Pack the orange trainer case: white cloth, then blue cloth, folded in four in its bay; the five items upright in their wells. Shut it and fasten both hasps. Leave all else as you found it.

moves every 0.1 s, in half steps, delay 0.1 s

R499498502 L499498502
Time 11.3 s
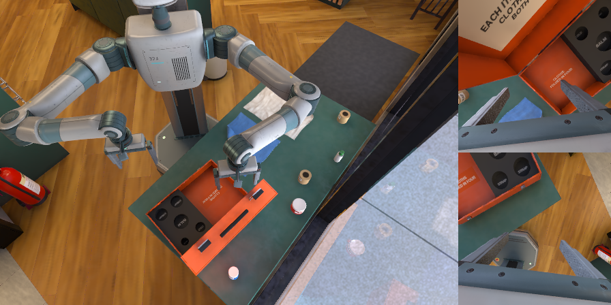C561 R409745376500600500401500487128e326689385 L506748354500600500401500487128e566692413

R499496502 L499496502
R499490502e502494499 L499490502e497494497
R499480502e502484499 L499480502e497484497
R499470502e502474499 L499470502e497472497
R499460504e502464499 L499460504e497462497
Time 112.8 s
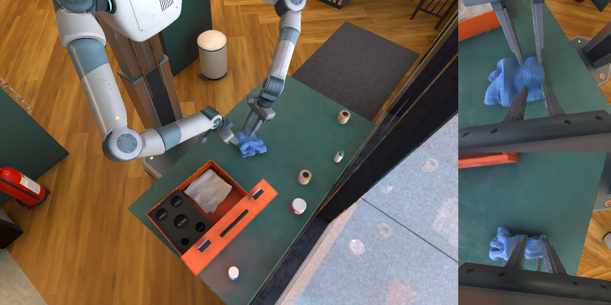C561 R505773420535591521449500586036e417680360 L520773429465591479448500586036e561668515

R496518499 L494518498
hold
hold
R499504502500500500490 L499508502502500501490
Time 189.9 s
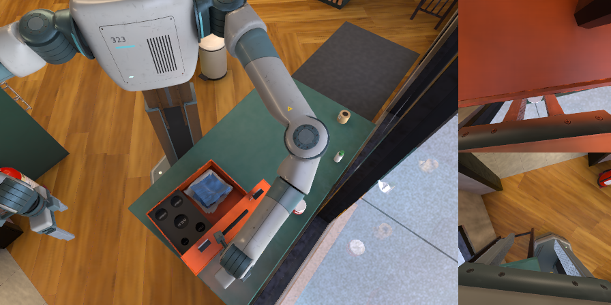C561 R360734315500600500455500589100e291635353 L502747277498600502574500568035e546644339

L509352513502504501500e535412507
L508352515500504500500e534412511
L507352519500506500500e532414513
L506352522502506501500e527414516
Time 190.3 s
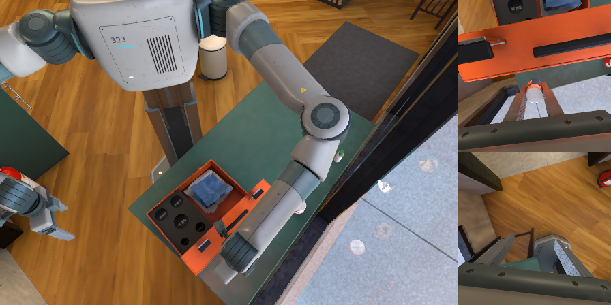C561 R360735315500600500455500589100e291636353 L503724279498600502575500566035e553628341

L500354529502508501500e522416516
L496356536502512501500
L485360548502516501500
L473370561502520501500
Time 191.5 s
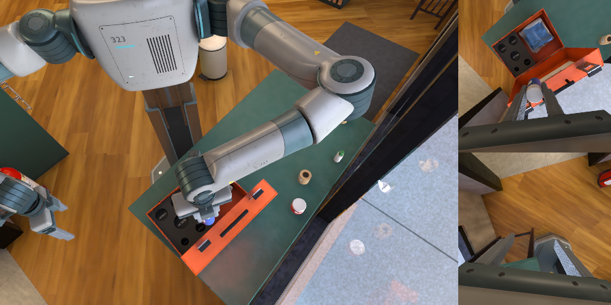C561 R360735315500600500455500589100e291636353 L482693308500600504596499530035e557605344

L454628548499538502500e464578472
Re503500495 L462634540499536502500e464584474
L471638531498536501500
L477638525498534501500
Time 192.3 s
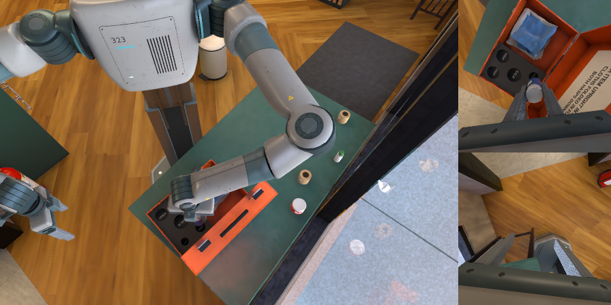C561 R360735315500600500455500589100e291635353 L471739318501600504599499489035e544635337

L498596506498520501500e477558500
L501566504499514502500
L501536502
hold
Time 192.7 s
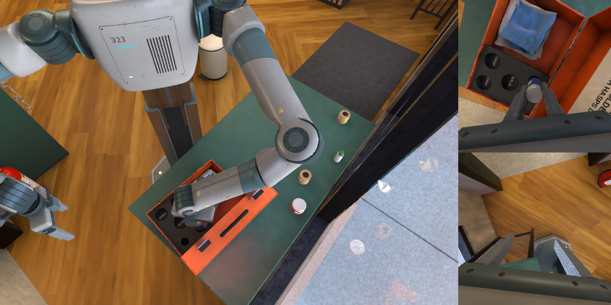C561 R360735315500600500455500589100e291635352 L471752318501600503598500480035e542642337

hold
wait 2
L501504502498500499500
L500510500
L499516502
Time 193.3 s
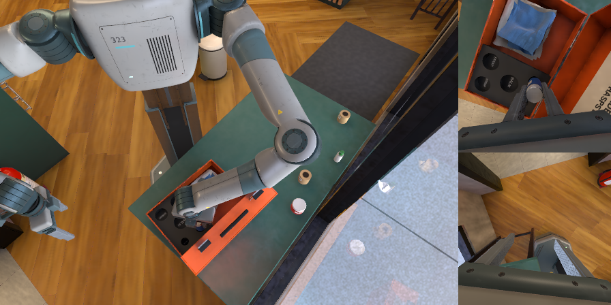C561 R360735315500600500455500589100e291635352 L471753318501600503598500479035e541643337

L499518502
L501520502
L501522502
L501520502
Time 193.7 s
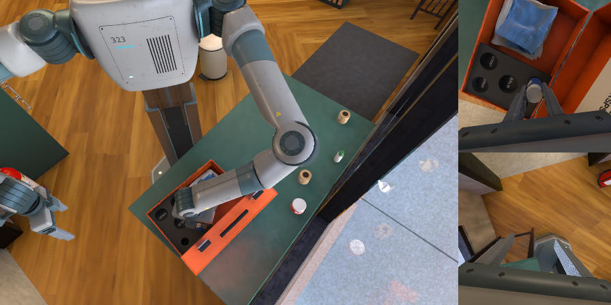C561 R360735315500600500455500589100e291635352 L471756318501600503598500479035e540645337

L501518502
L501512502
hold
hold
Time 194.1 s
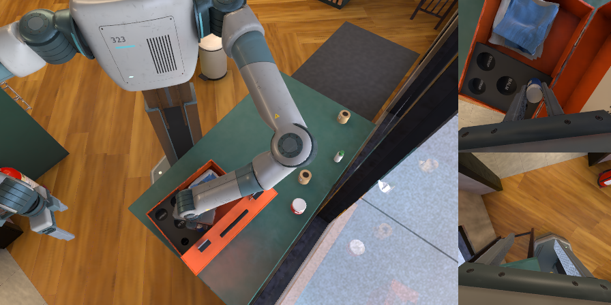C561 R360735315500600500455500589100e291635352 L471760318501600503598500479035e540648337

hold
hold
L501498502500500500514
hold
hold
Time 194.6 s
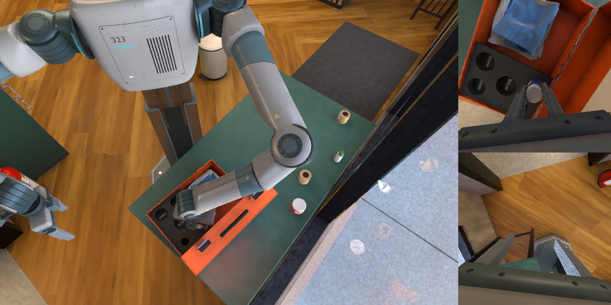C561 R360735315500600500455500589100e291635352 L471760318501600503598500479037e540648337

hold
L501492502
L501480502
L501456502
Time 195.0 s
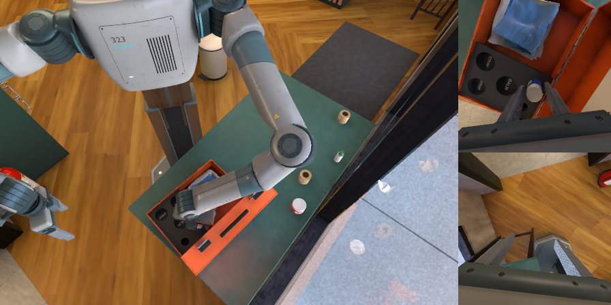C561 R360735315500600500455500589100e291635352 L471759318501600503598500479049e540648337

L501428502
L504408507498492501500
L512404518496478501500
L524412535496464501504
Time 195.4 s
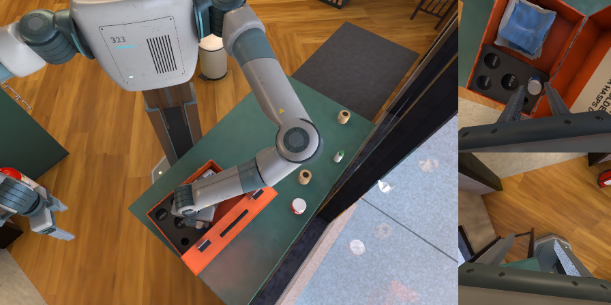C561 R360735315500600500455500589100e291635352 L471749318501600502598500481049e542642337

L539428554496454501500
L554442570496450501500e568470533
L567454582498448499500e578476542
L577464589500448500500
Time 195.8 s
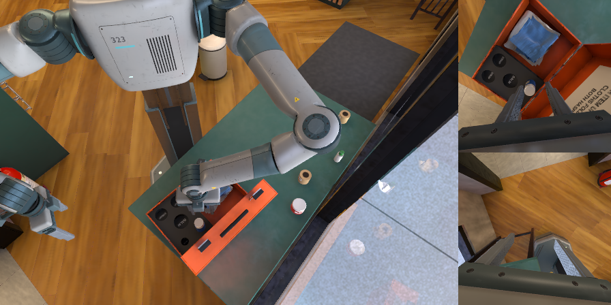C561 R360735315500600500455500589100e291635352 L477738326500600499600500505053e551635340

L585474593500448500500
L592482597502448501500
L598488599502450501500
L606494599502450499500
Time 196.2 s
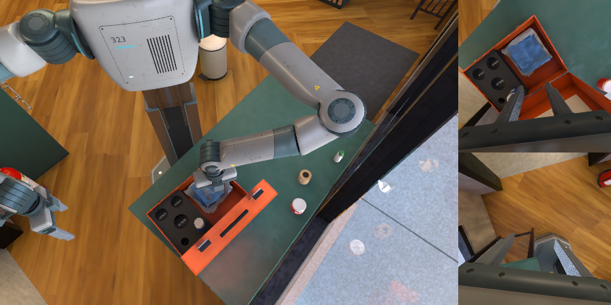C561 R360735315500600500455500589100e291635353 L492733342500600499593501537053e570634354

L611500596504450501500
L614504593504448501500
L617506589504448501500
L619510588504448501500e596496652
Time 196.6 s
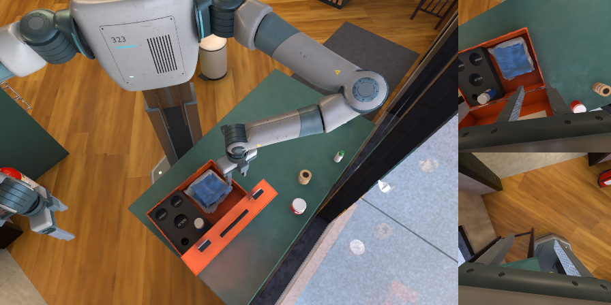C561 R360735315500600500455500589100e291635353 L507733355499600500581501558053e583635368

L622512585504450501500e589488663
L625514581503450503500e577482674
L626516578501450502500
L627518574501448502500
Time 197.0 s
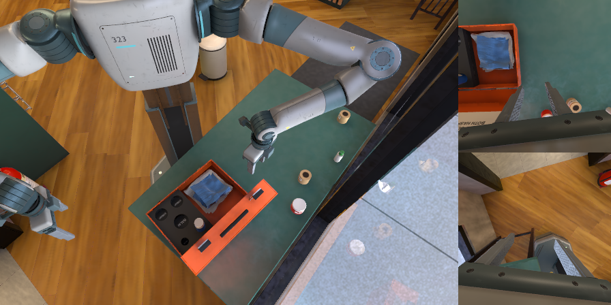C561 R361734315500600500455500589100e291635353 L526735368498600502562500579053e598634394

L628520570501448502500
L630520564501448502500
L631520560501450502500
L630520556501450502500
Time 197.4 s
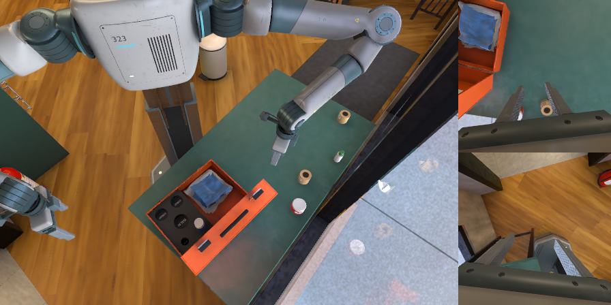C561 R361734315500600500455500589100e291635352 L549739380495600501534500594053e606630431

L629522551501450502500
L629522545501448502500
L628522541499448502500
L627522536500448500500
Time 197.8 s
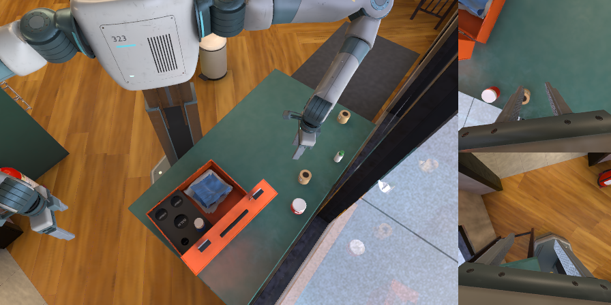C561 R361734315500600500455500589100e292635352 L570743388493600500506500600053e605627450

L624520533500450500500
L621520528500450500500e488496544
L618520524500448500500e491500535
L615518519500448500500
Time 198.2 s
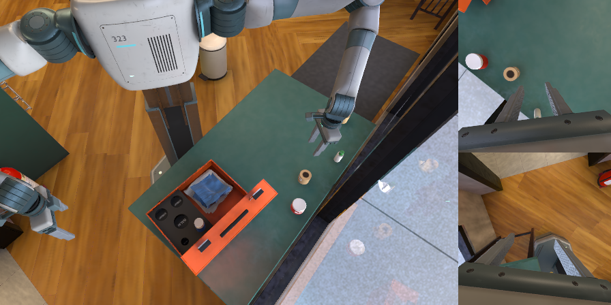C561 R361734315500600500455500589100e292635352 L587746392492600499482500598053e604625457

L612518516500448500500
L607516512501450498500
L601516509501450496500
L592514504501450496500
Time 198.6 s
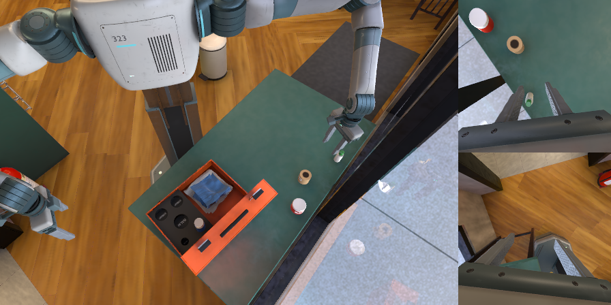C561 R361734315500600500455500589100e292635352 L607750395493600497452499587053e603626460

L585514500502448494500
L571514498504450493500
L556514499506454491500
L539512500506462491500
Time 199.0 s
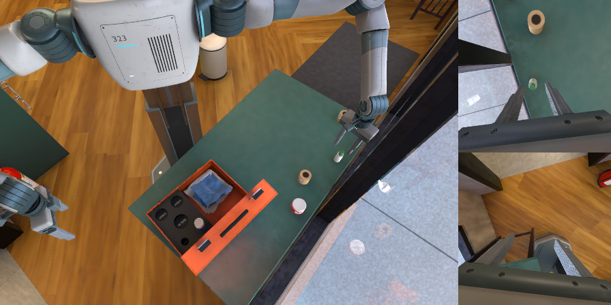C561 R361734315500600500455500589100e292635352 L618752394496600497432499573053e604626457

L523510500506472493500
L510506501503482495500
hold
hold
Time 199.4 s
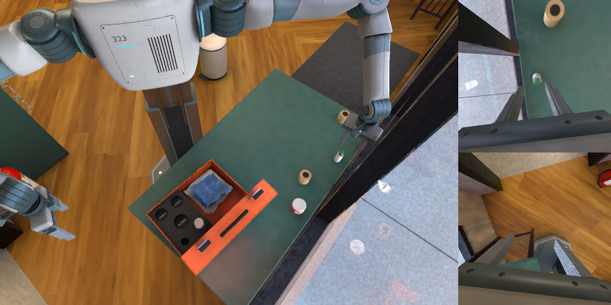C561 R361734315500600500455500589100e292635352 L623754394499600499421500561053e604627453

hold
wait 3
L498498501
L496498499
hold
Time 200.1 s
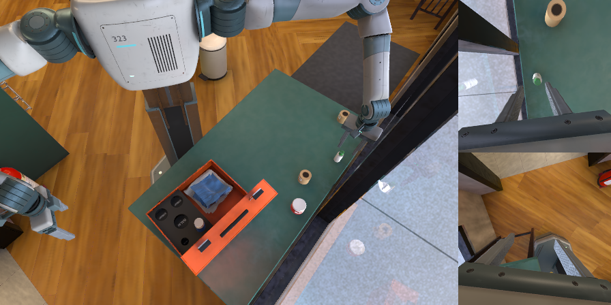C561 R361734315500600500455500589100e292635352 L622754394500600500421500561053e604627453

hold
L498498501
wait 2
L491502504
L482510504502500499500
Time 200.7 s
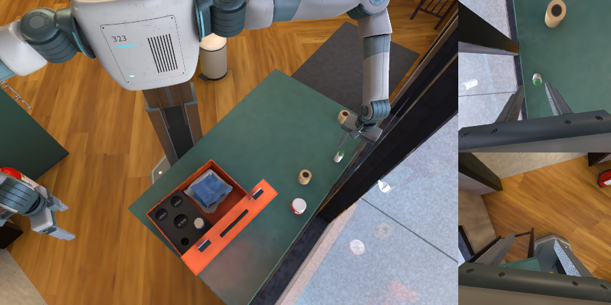C561 R361734315500600500455500589100e292635352 L622754394500600500421500561053e604627452

L482522504
L487534503
L493542502
L498546501
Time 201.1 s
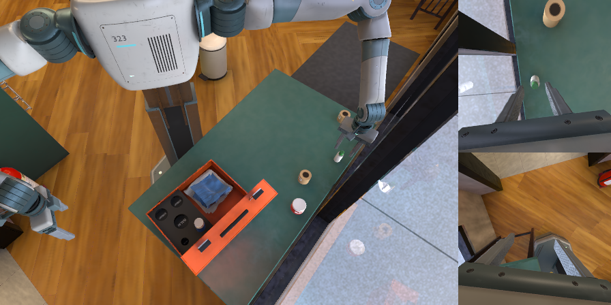C561 R361734315500600500455500589100e292635352 L620759394500600501421500561053e605628449

L498548501
L498548501
L498544501
L498536501e499520475
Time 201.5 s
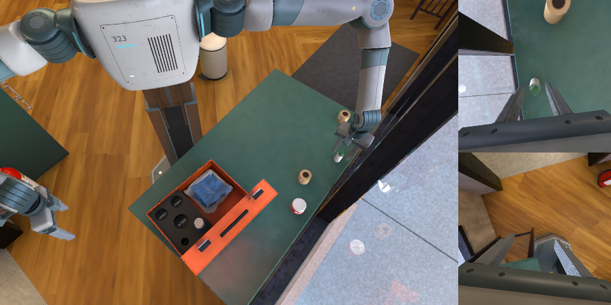C561 R361734315500600500455500589100e292635352 L620766394500600501421500561053e606630444

L499522502
hold
L499502502
hold
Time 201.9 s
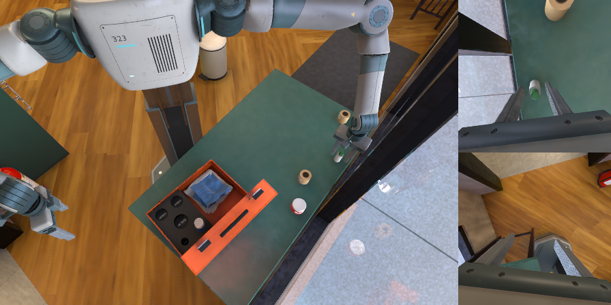C561 R361734315500600500455500589100e292635352 L620770394500600501421500561053e606632440

hold
L499498502498500499492
hold
hold
L498498501500500500492
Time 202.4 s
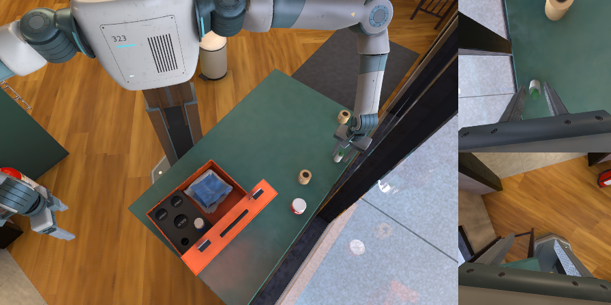C561 R361734315500600500455500589100e292635352 L620770394500600500421500561045e606632441

hold
L498498501500500500492
hold
L499498502500500500492
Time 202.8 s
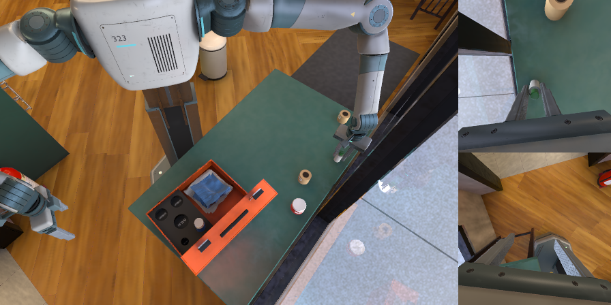C561 R361734315500600500455500589100e292635352 L620770394500600500421500561029e606632441

hold
hold
L498498501500500500492
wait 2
L498490499500496500500
L494480498500490500500
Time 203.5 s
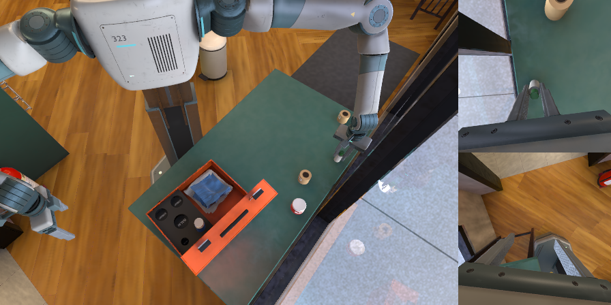C561 R361734315500600500455500589100e292635352 L620770394500600500421500561026e606632441

L483458495500478500500
L463440492500468500500
L434424484501464498500
L407418477502464499500
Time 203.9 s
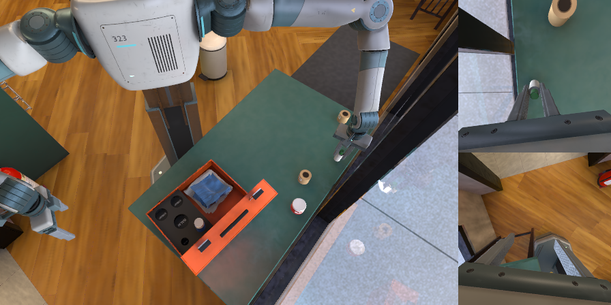C561 R361734315500600500455500589100e292635352 L617764393500600501414500551026e605629446

L388420470502468501500
L377424465502472501500
L372432461500476500500
L368438458500480500500
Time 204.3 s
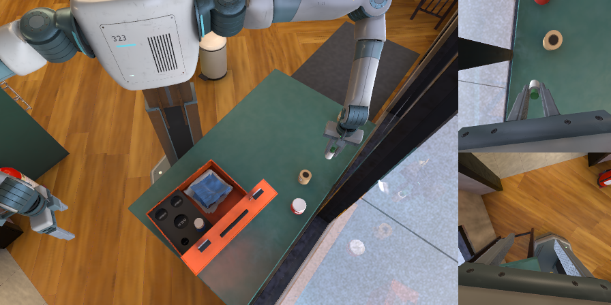C561 R361734315500600500455500589100e292635352 L600752388501600501406500535026e605627450

L366442458500482500500
L366446458501484502500
L364448457501486502500
L365452455501486502500e506514417
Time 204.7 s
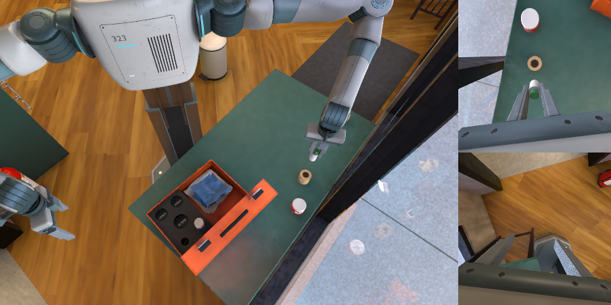C561 R361734315500600500455500589100e292635352 L581744382501600502404501527026e605627446

L364456453500488500500
L365458449500488500500
L365460449500488500500
L363462448502488501500
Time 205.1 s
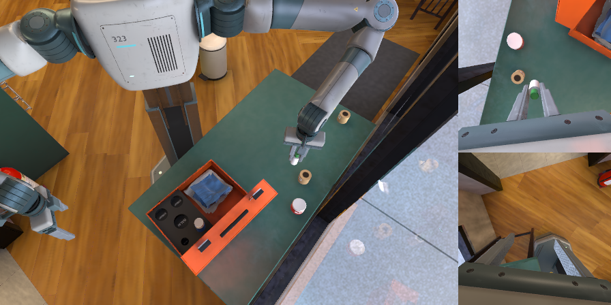C561 R361734315500600500455500589100e292635352 L560736374501600502402501520026e606630432

L363466448499488502500
L363468447499490502500e462520341
L364472445499490502500
L365474441500490500500
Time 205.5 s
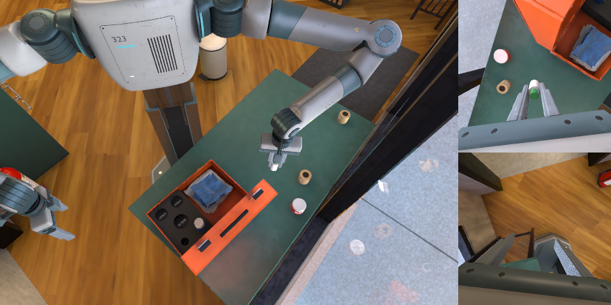C561 R361734315500600500455500589100e292635352 L536730364501600502401500512026e601634403

L363478438500490500500
L366482437500490500500
L366486435499492502500e408522351
L367490433499492502500e399520359
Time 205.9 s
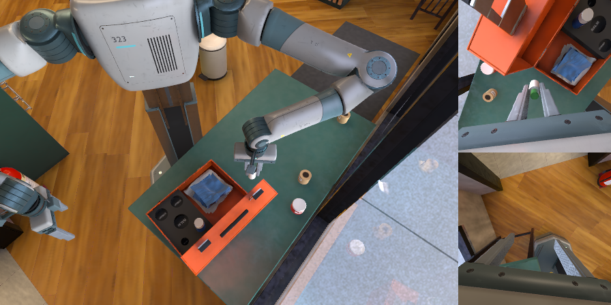C561 R361735315500600500455500589100e291635352 L517727355501600502400501508026e593638383

L368496429499492502500e393518368
L371500426499490502500e387524381
L374508422498490501500e386524393
L376514421498490501500e383526404
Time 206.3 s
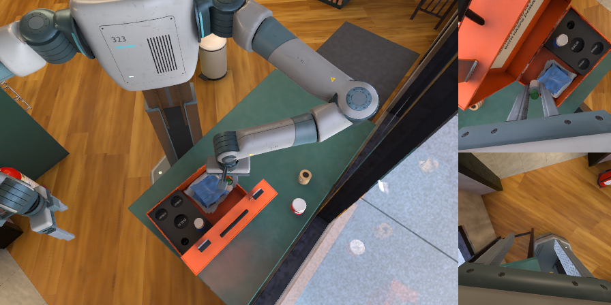C561 R360735315500600500455500589100e291635352 L496727343501600503400500503026e576641361

L380522416498490501500e382528414
L384530415498490501500e383528425
L393542411498488501500
L400552409498488501500
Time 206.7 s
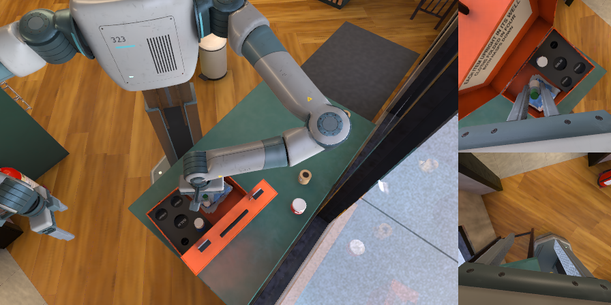C561 R360735315500600500455500589100e291635352 L474731328500600503400501496026e553646343

L413568406496486501500
L426580407496486501500
L446592417496486501500
L463594430496486501500
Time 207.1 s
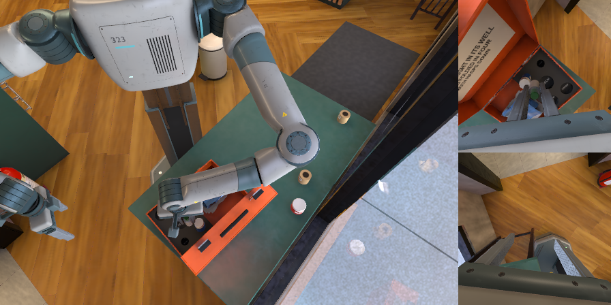C561 R360735315500600500455500589100e291635352 L460742313500600502401501489026e536654338

L482582452496488501500
L493562471496490501500
L501538488
L503518497496496499500
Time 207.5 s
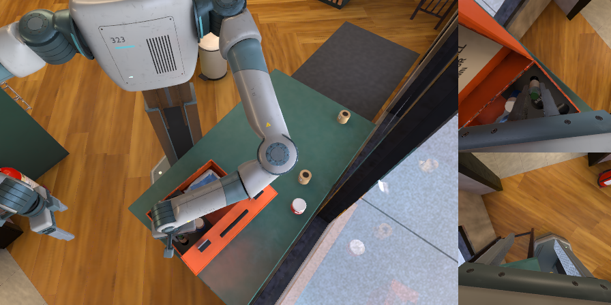C561 R360735315500600500455500589100e291635352 L456753305500600501401500483026e531661338

L504506501498498499500e494500498
hold
hold
hold
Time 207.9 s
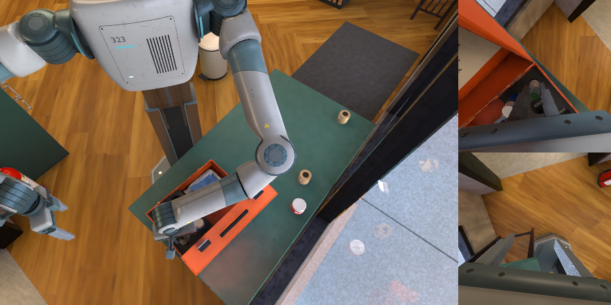C561 R360734315500600500455500589100e291635352 L456756305500600500402500481026e530662338

L505504503
L507510506502500501500
L507518506
L505522505
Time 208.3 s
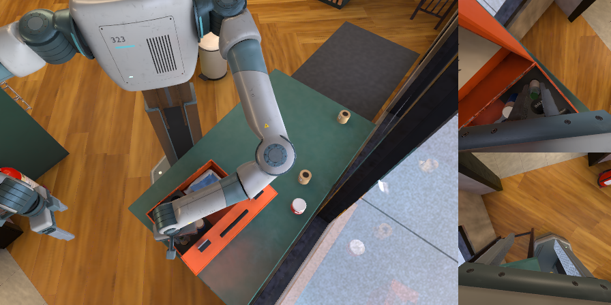C561 R360735315500600500455500589100e291635352 L457757305500600501402500481026e530662338

L503524503
L501522502
L501522502
L501520502
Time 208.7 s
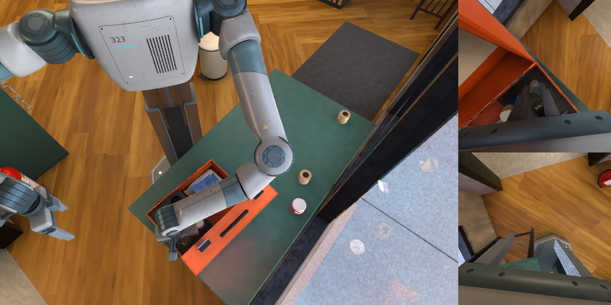C561 R360735315500600500455500589100e291635352 L457761305500600501402500481026e529664339

hold
hold
hold
hold
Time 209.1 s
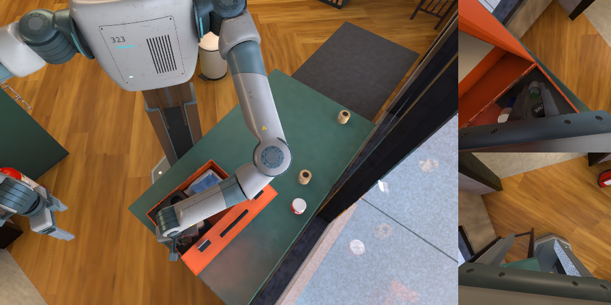C561 R360735315500600500455500589100e291635352 L457763305500600501402500481026e529666340

hold
hold
L503498503
L505498503
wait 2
L505498503501500498513
hold
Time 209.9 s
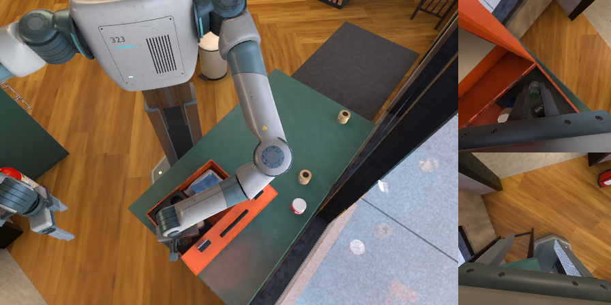C561 R360735315500600500455500589100e291635352 L457763305500600501402500481028e529666340

hold
hold
L499496502
L499486502
L501470502
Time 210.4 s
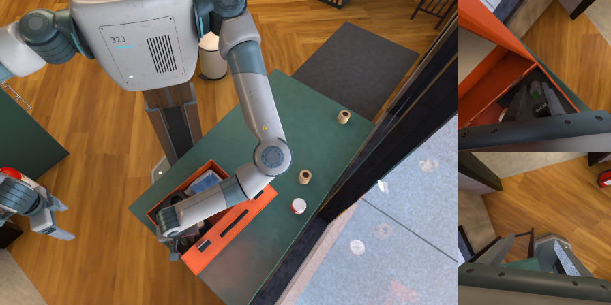C561 R360735315500600500455500589100e291635352 L457763305500600501402501481039e529666340

L501440502e511466489
L504416507e521450485
L517402529504502501500e538444490
L532400558510502503540e560446502
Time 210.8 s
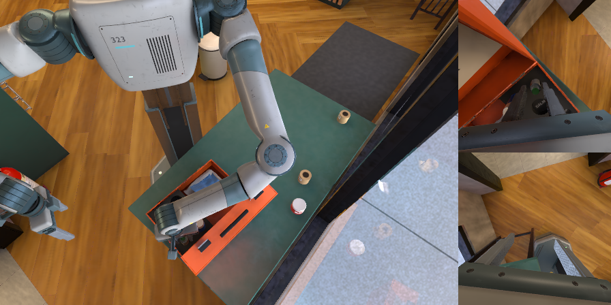C561 R360735315500600500455500589100e291635352 L457754305500600501402500481039e532659338

L554408585512502503540e581452516
L571416598512502503536
L584426603510502501500
L593432602508502500500
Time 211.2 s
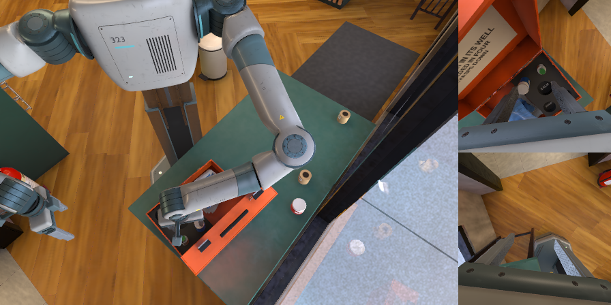C561 R360735315500600500455500589100e291635352 L464741316499600505402500482082e542653340

L600438599506502500500
L607444595506502500500
L614450591e613458572
L620454586506502502500
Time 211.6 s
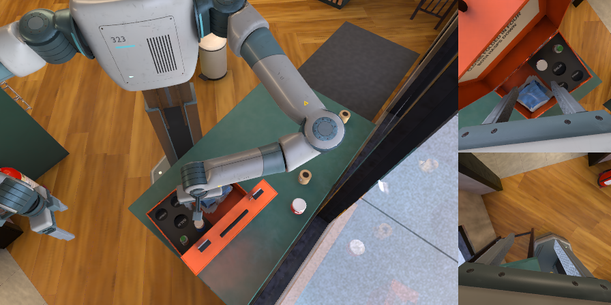C561 R360735315500600500455500589100e291635352 L479731331499600508401500483082e560648348

L625462581
L629468576504502501500
L635476569504502499500
L637482562504502499500
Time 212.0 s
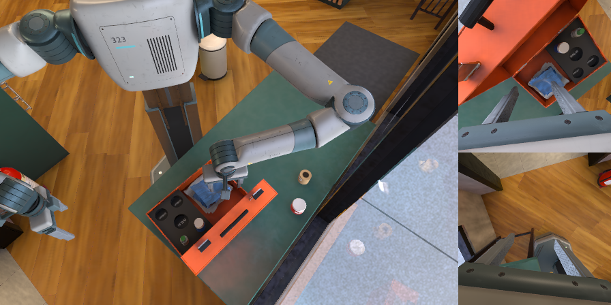C561 R360735315500600500455500589100e291635353 L498724344498599510401500484082e578641363

L641492553e589466630
L644502543e580468633
L645514531502502499500e569472628
L646524519e552482615
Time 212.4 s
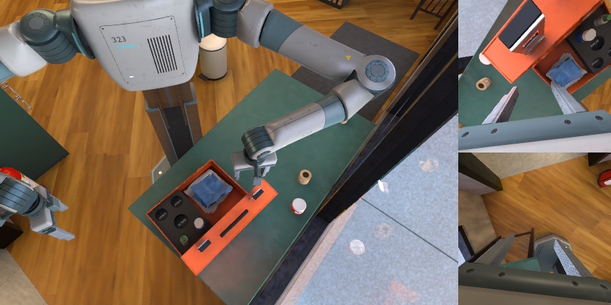C561 R360734315500600500455500589100e291635353 L520723352498599512401500485082e594636384

L641536507e539490600
L638548494500502500500e528496582
L631560482498502499500
L623572467
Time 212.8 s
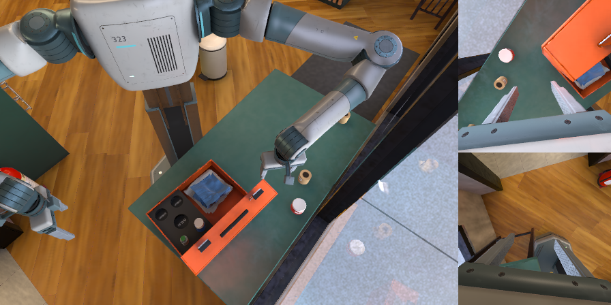C561 R361734315500600500455500589100e291635352 L545729354498599513401499486082e602634405

L611584455497502497500
L598592446497502497500
L579594438497504497500
L560590438494504498500
